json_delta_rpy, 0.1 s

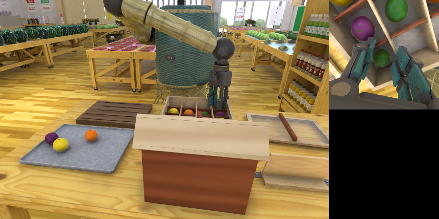R 478 356 68, 0 0 -100, -47 -88 0, 40. Base. Camera 1325 508 423, -82 -39 -42, -44 90 0

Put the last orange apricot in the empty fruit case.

{"arm": {"position": {"x": 3.2, "y": -2.2, "z": 11.1}}}
